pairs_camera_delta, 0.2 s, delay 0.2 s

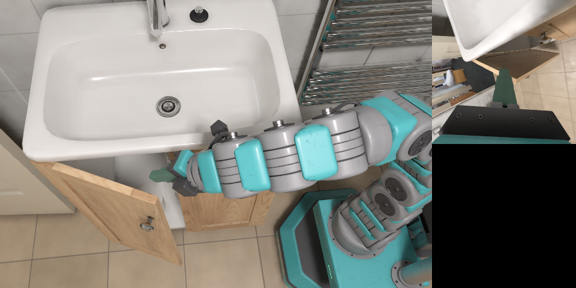R -116 63 742, -66 13 74, 67 56 49, 0. Camera 1420, 1 -47 -89

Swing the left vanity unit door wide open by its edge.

position x=-25 y=+20 z=+44 rotation rx=+0.6 ry=-1.5 rz=-1.8 grip=+1
